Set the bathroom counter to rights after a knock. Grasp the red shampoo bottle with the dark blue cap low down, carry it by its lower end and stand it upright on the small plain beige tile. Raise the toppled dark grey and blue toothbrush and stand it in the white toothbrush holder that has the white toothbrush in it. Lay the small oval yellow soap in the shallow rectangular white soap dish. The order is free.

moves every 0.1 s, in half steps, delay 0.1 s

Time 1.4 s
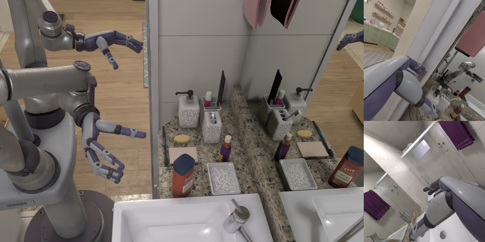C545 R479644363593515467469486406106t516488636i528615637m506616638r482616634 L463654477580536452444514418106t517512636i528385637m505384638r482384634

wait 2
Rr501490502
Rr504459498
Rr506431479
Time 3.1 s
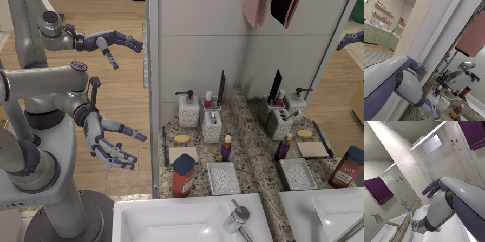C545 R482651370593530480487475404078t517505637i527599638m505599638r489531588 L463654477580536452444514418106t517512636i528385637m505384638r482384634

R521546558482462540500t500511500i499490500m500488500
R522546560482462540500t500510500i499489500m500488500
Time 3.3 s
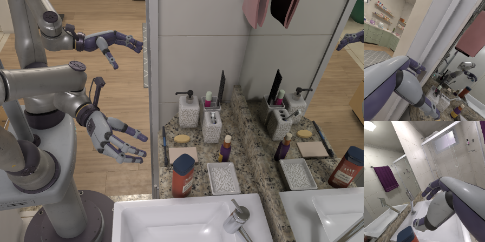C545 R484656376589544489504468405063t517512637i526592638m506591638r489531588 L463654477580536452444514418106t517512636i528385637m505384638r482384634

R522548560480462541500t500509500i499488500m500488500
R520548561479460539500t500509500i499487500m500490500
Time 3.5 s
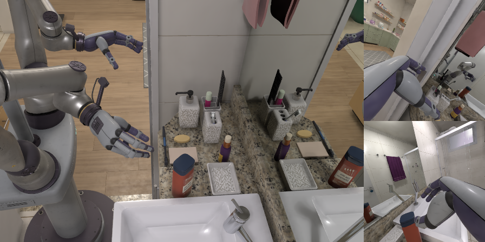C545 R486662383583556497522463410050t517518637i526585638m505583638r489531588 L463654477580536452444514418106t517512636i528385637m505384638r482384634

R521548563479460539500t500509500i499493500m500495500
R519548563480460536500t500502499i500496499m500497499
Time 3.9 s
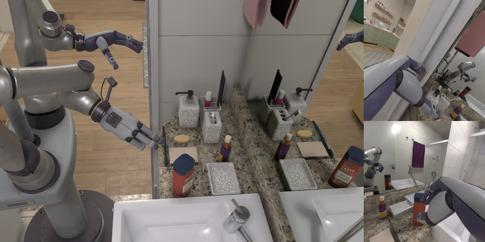C545 R489673397562578508557462427030t517528637i524574638m505574638r489531588 L463654477580536452445514418106t517512636i528385637m506384638r482384634

R522554565479456534500t500507499i500496499m500498499r500499499
R522556565479456532500t501512497i500495498m500495498r500499495
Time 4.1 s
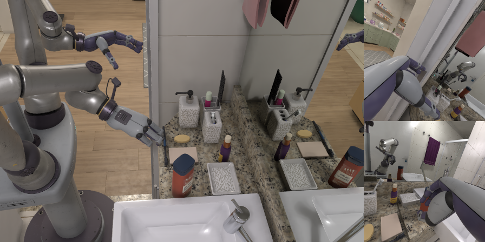C545 R491680404550586510573465441019t517534635i524569637m505569636r489530586 L463654477580536452445514418106t517512636i528385637m505384638r482384634

R523560568480454530500t500498500i500501500m500501500r500501501
R521562569481454529500t499494502i500505502m500504502
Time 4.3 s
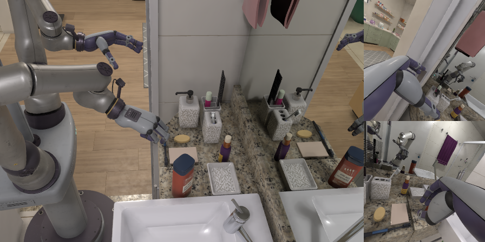C545 R493686411537593510585471457016t517536635i524568636m506569636r489530586 L463654477580536452445514418106t517512636i528385637m506384638r482384634

R521564569481454529500
R520562565484456524500i500503501
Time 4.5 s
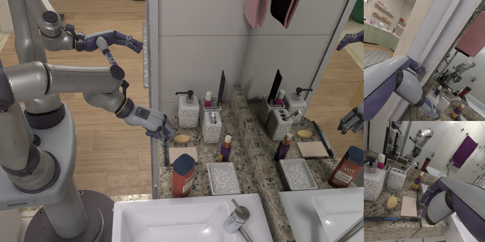C545 R494693419524597508594478474020t517534635i524570637m505570637r489530587 L463654477580536452445514418106t517512636i528385637m506384638r482384634

R519558557486460519500
R513544544491468515500
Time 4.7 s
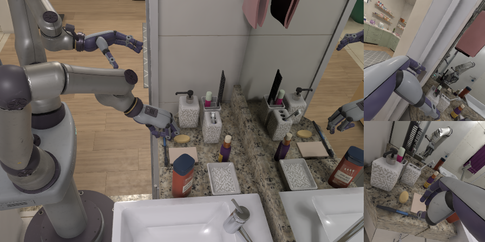C545 R496700426514599505599487491026t516530637i524573638m505573638r489531588 L463654477580536452445514418106t517512636i528385637m506384638r482384634

R510528530495478509500
R507516517498488505500
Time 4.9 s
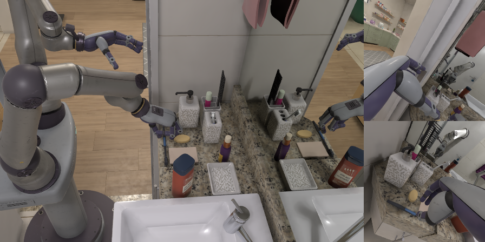C545 R497705431507600502600493504026t516530637i524573638m505573638r489531588 L463654477580536452445514418106t517512636i528385637m506384638r482384634

hold
R500502500500500500500
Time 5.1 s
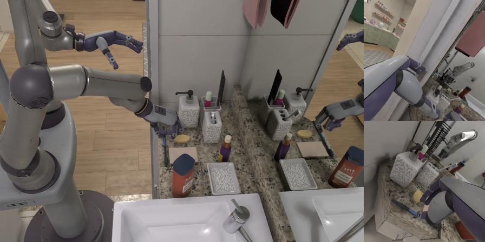C545 R498707433505600501599495509026t516530637i524573638m505573638r489531588 L463654477580536452445514418106t517512636i528385637m506384638r482384634

hold
hold
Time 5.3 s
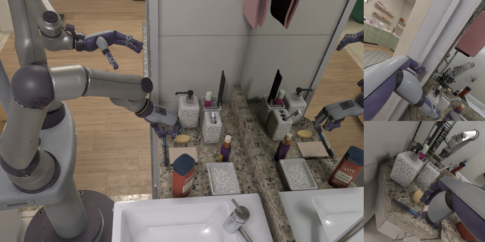C545 R498707433505600501599495510026t516530637i524573638m506573638r489531588 L463654477580536452444514418106t517512636i528385637m505384638r482384634

R499504498
R497508499
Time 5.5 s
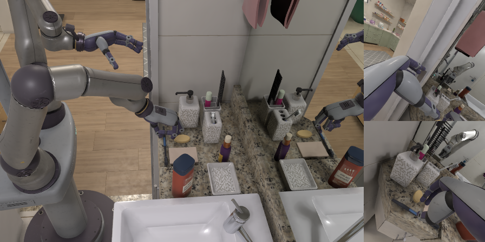C545 R498707433505600501599495510026t516530637i524573638m505573638r489531588 L463654477580536452444514418106t517512636i528385637m506384638r482384634

R493516499
R491526499500498500500
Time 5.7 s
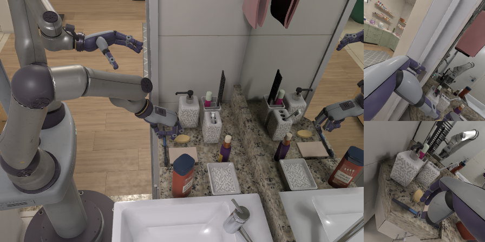C545 R498708433505600501599495510026t516530637i524573638m505573638r489531588 L463654477580536452444514418106t517512636i528385637m505384638r482384634

R493530499
R496526500
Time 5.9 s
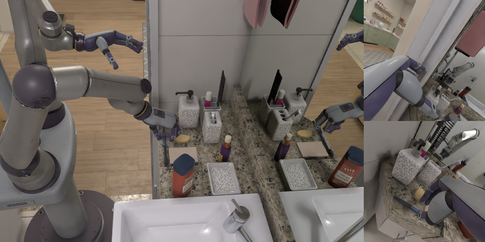C545 R497711433505600501599495510026t516530637i524573638m506573638r489531588 L463654477580536452444514418106t517512636i528385637m505384638r482384634

R498524501
R500522500
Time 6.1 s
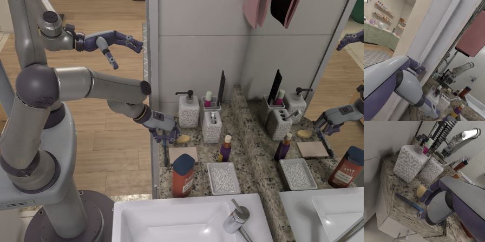C545 R496714433505600501599495511026t516530637i524573638m505573638r489531588 L463654477580536452444514418106t517512636i528385637m505384638r482384634

R500516500
R500512500
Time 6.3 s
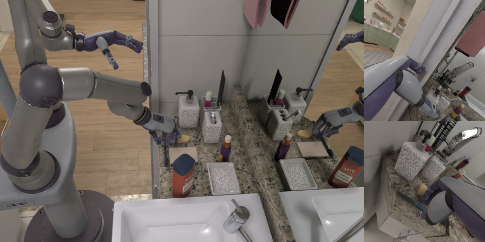C545 R496716433505600501599495511026t516530637i524573638m505573638r489531588 L463654477580536452444514418106t517512636i528385637m505384638r482384634

R500508500
hold
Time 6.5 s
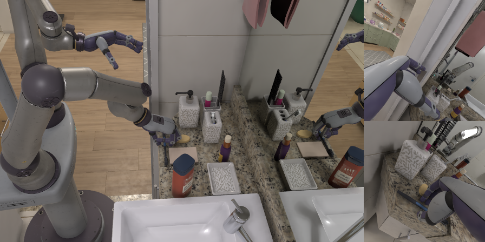C545 R496717433505600501599495510026t516530637i524573638m506573638r489531588 L463654477580536452444514418106t517512636i528385637m505384638r482384634

Rt501500500
hold
Rt501501500i500499500m500499500
Rt501504500i499494500m500495500
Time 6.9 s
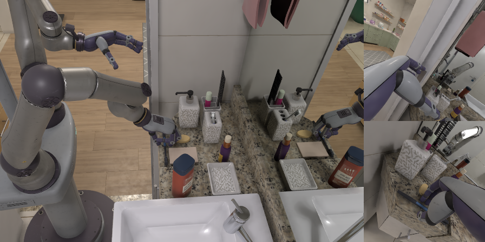C545 R496717433505600501599495510026t516531637i524573638m505573638r489531588 L463654477580536452444514418106t517512636i528385637m506384638r482384634

hold
Ri499494500m500495500
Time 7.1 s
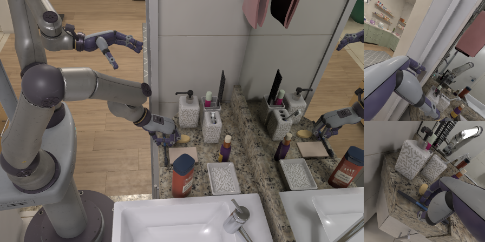C545 R496717433505600501599495510023t516531637i524570638m506570638r489531588 L463654477580536452444514418106t517512636i528385637m505384638r482384634

Rt501505500i499494500m500495500
Ri499494500m500495500
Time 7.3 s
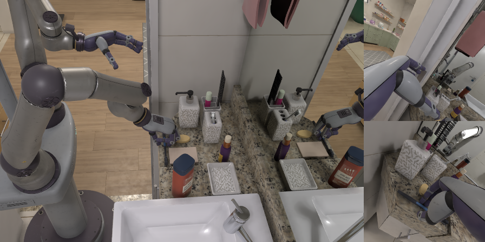C545 R496717433505600501599495511019t516531637i524566638m505568638r489531588 L463654477580536452444514418106t517512636i528385637m505384638r482384634

Rt501506500i499494500m500495500
Rt501501500i499494500m500495500
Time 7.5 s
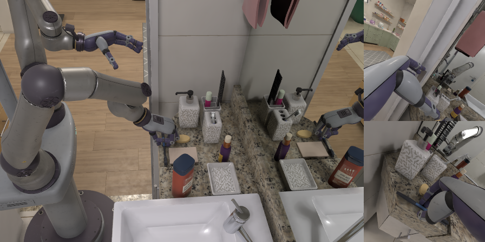C545 R496717433505600501599495511015t516532637i523562638m505564638r489531588 L463654477580536452444514418106t517512636i528385637m506384638r482384634

Ri499495500m500495500
Rm500494499
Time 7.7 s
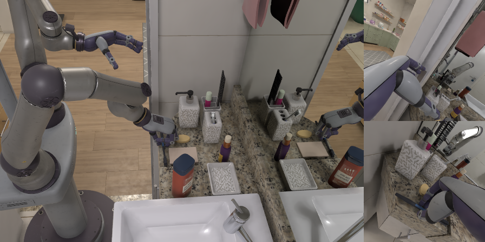C545 R496717433505600501599495511012t516532638i523559638m505562638r489531588 L463654477580536452444514418106t517512636i528385637m505384638r482384634

Rt501505499i500498499m500499499
Rt501510498i500496498m500499499r500499499
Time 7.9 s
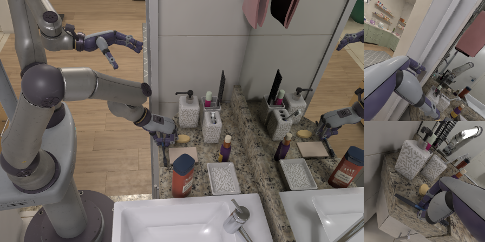C545 R496717433505600501599495510010t516531637i523557639m506558638r489531588 L463654477580536452444514418106t517512636i528385637m505384638r482384634

Rt501513497i500495498m500498498r500498495
Rt501515496i500494498m500496498
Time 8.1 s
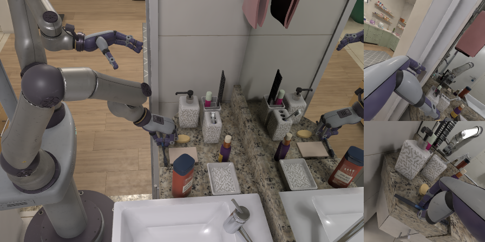C545 R496717433505600501599495510009t516532637i523556638m506559637r489530587 L463654477580536452444514418106t517512636i528385637m505384638r482384634

Rr500499495
Rr500499495
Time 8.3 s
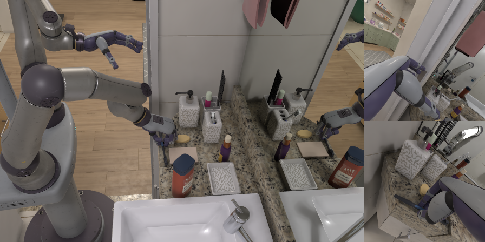C545 R496717433505600501599495510008t516533637i523556638m505558636r489529584 L463654477580536452444514418106t517512636i528385637m505384638r482384634

Rm500498499r500499495
Rt502514497r500499495
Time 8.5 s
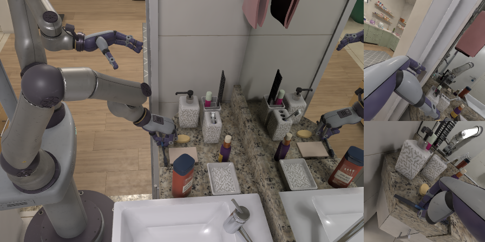C545 R496717433505600501599495510007t516533637i523556638m505558636r489529581 L463654477580536452444514418106t517512636i528385637m506384638r482384634

Rr500499495
Rr500499495
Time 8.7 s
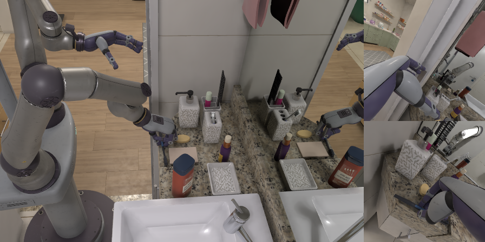C545 R496717433505600501599495510007t516533637i523556638m506558636r489528578 L463654477580536452444514418106t517512636i528385637m506384638r482384634

R504502499r500500495
R504496499
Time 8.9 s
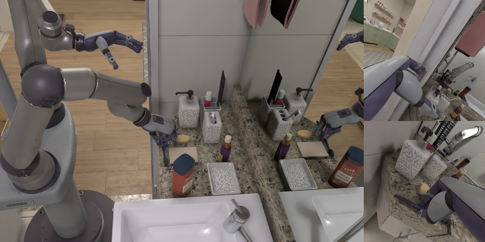C545 R496717433505600501599495511007t516533637i523556638m505558637r489527574 L463654477580536452444514418106t517512636i528385637m506384638r482384634

R504484499499498498500r500500497
R506468500498496494500
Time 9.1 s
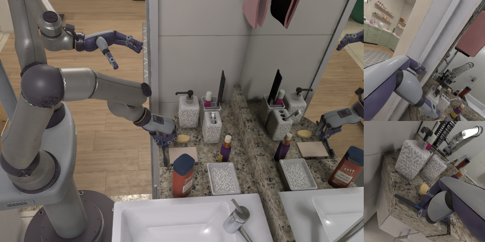C545 R496717433505600501599495511007t516533637i523556638m505558637r489528572 L463654477580536452444514418106t517512636i528385637m506384638r482384634

R507458501496490489500
R512456504491484484500
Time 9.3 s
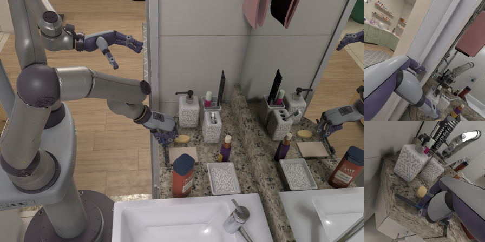C545 R497713433507600500599493513007t516535637i523557638m505559637r489527571 L463654477580536452444514418106t517512636i528385637m505384638r482384634

R516456502487476477500
R518458501482468471500
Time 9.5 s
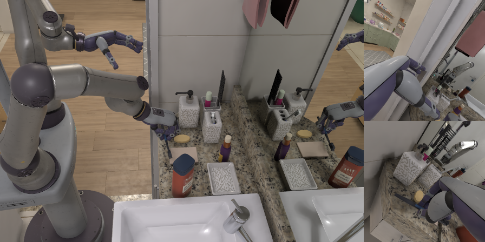C545 R499708433514599496597487521007t516535637i523557638m506559637r489527571 L463654477580536452444514418106t517512636i528385637m506384638r482384634

R517462500477466468500
R519464499473466466500
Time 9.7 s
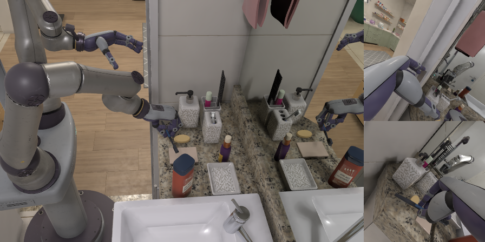C545 R501703433526596492591478534007t516535637i523557638m505559637r489527571 L463654477580536452444514418106t517512636i528385637m506384638r482384634

R519464499475466465500
R520462501475464465500
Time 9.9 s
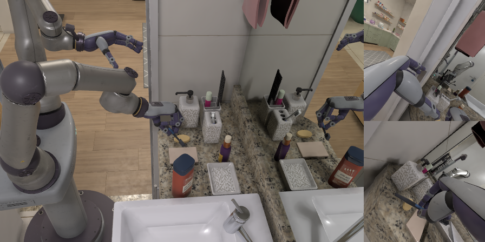C545 R504699432540591487583471548007t516535637i523557638m506559637r489527571 L463654477580536452444514418106t517512636i528385637m505384638r482384634

R524460501475464465500
R526460505476466467500
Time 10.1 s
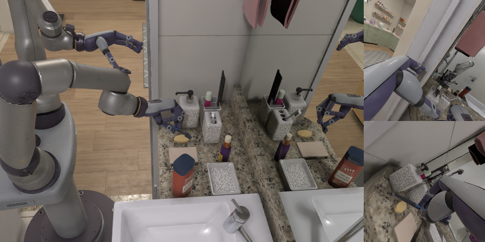C545 R507695432553583485571466562007t516535637i523557638m506559637r489527571 L463654477580536452444514418106t517512636i528385637m505384638r482384634

R527460508476466467500
R530460510476464467500
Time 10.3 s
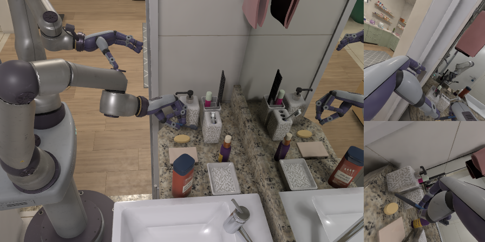C545 R510690433565575486558464573007t516535637i523557638m506559637r489527571 L463654477580536452444514418106t517512636i528385637m506384638r482384634

R530460511477464468500
R531460513477466470500
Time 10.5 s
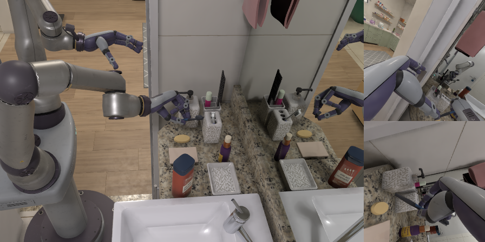C545 R514686434575566489543465583007t516535637i523557638m505559637r489527571 L463654477580536452444514418106t517512636i528385637m505384638r482384634

R530464516477466470500
R532466515477468470500
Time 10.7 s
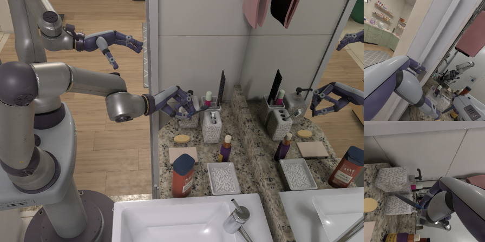C545 R517681436582557494528469591007t516535637i523557638m506559637r489527571 L463654477580536452444514418106t517512636i528385637m506384638r482384634

R533466517479468470500t500511496i499493497m500496498
R532464520481468469500
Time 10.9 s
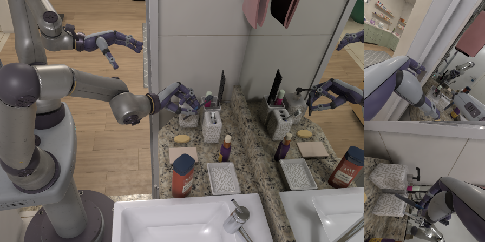C545 R521677438588547500514475596007t516535637i523557638m505559637r489527571 L463654477580536452444514418106t517512636i528385637m505384638r482384634

R524466523484470470500
R518470523484472472500
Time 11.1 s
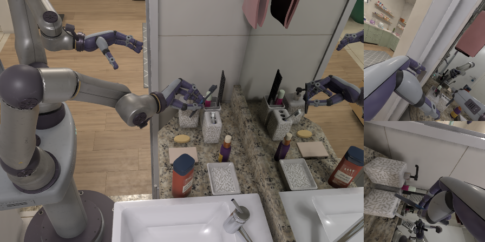C545 R525673441592538508500480598007t516535637i523557638m505558637r489527571 L463654477580536452444514418106t517512636i528385637m506384638r482384634

R510478520489478478500
R504486516494484485500
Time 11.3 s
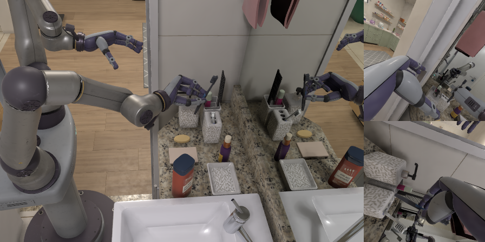C545 R526670444594529515488486598007t516534637i523557638m506558637r489527571 L463654477580536452444514418106t517512636i528385637m506384638r482384634

R502492510498490490500
hold
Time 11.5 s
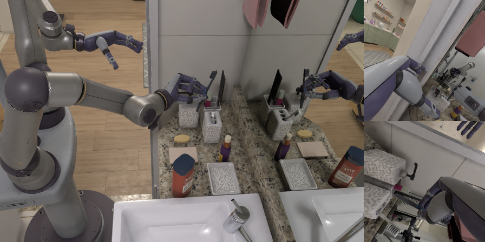C545 R527668445595526520483488598007t516534637i523557638m506558637r489527571 L463654477580536452444514418106t517512636i528385637m506384638r482384634

hold
hold
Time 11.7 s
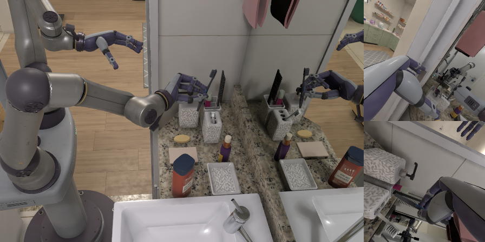C545 R527668446595524520482488598007t516534637i523557638m506558637r489527571 L463654477580536452444514418106t517512636i528385637m505384638r482384634

R507502501502498499500
R518504501503494497500
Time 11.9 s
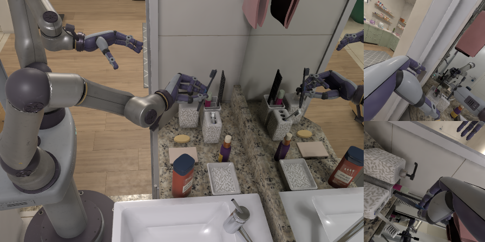C545 R527668446595524521482488598007t516534637i523557638m506558637r489527571 L463654477580536452444514418106t517512636i528385637m506384638r482384634

R533506502507492495500
R543508504510488494500
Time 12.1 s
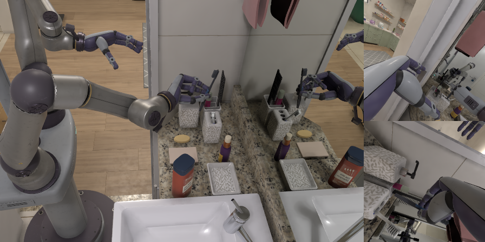C545 R529668446595522524479487597007t516534637i523557638m506558637r489527571 L463654477580536452444514418106t517512636i528385637m506384638r482384634

R545514505512484493500
R541516505510484494500
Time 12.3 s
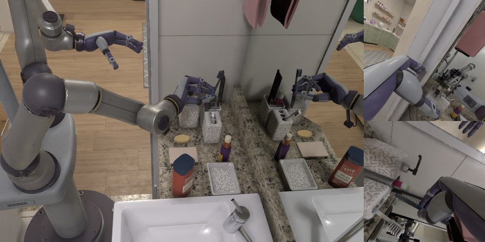C545 R534669447594519529474483595007t516534637i523557638m506558637r489527571 L463654477580536452445514418106t517512636i528385637m505384638r482384634

R529514503509488494500
R520508503505492496500
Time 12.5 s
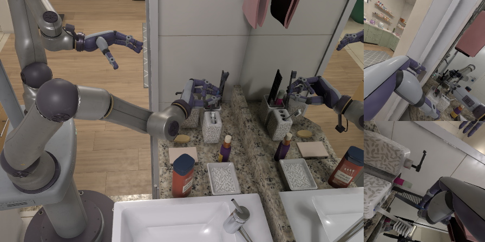C545 R538671448592516535468481593007t516534637i523557638m506558637r489527571 L463654477580536452445514418106t517512636i528385637m505384638r482384634

hold
R502500499502500499500
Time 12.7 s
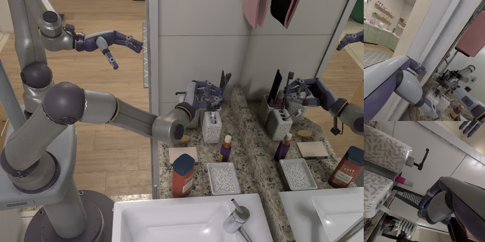C545 R540672448592515537466480592007t516534637i523557638m505558637r489527571 L463654477580536452444514418106t517512636i528385637m505384638r482384634

R499500498
hold
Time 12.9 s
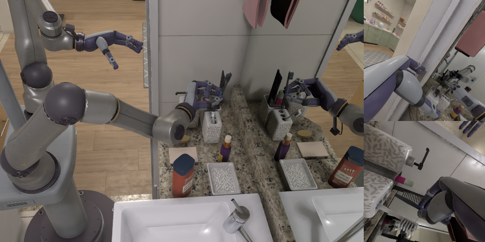C545 R540672448592514537466479592007t516534637i523557638m506558637r489527571 L463654477580536452444514418106t517512636i528385637m506384638r482384634

R500502500
R498504501
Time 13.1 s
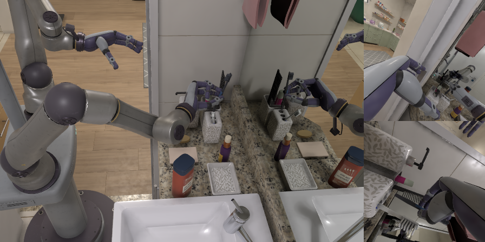C545 R540672448592514537466479592007t516534637i523557638m505558637r489527571 L463654477580536452444514418106t517512636i528385637m506384638r482384634

R498508501
R498516501
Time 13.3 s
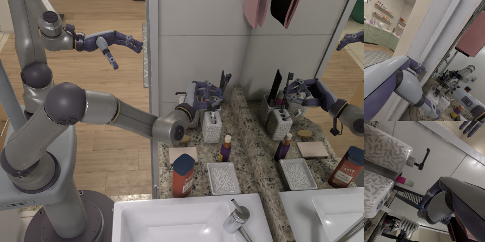C545 R540672448592514537466479592007t516534637i523557638m505558637r489527571 L463654477580536452444514418106t517512636i528385637m505384638r482384634

R496524501
R494528502
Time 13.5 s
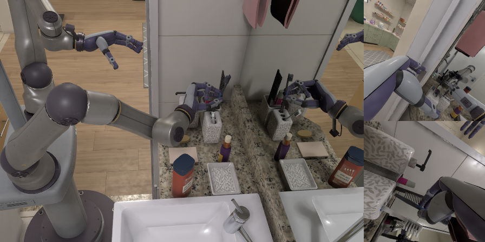C545 R540674448592514537466479592007t516534637i523557638m505558637r489527571 L463654477580536452444514418106t517512636i528385637m505384638r482384634

R495532504
R493536503
